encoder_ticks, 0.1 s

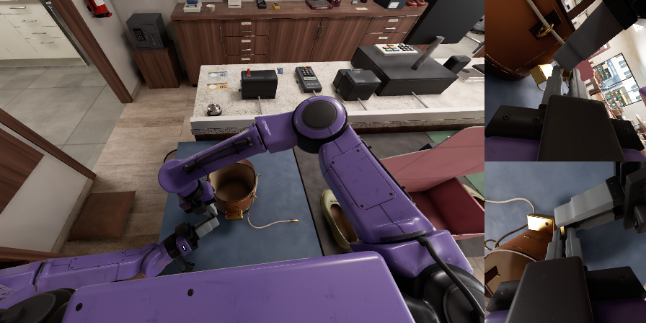R joints 103 -8 69 94 -37 -98 -68, 307 76 971, -17 -27 -95, -23 95 -23, 8. L joints 46 73 65 131 69 -46 -146, 282 72 949, 45 -89 2, -61 -30 73, 15. Torso joints 826. Base. Head -6 56. Camera 121 -7 1530, 56 -6 -83, -10 -99 0
3216,1960,2835,3116,1632,928,1272,8,2568,2880,2785,3533,2836,1527,381,15,826,0,0,2048,1980,2684

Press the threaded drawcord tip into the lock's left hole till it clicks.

3227,1968,2834,3143,1607,949,1291,0,2571,2934,2754,3545,2792,1491,483,21,826,0,0,2048,1980,2683
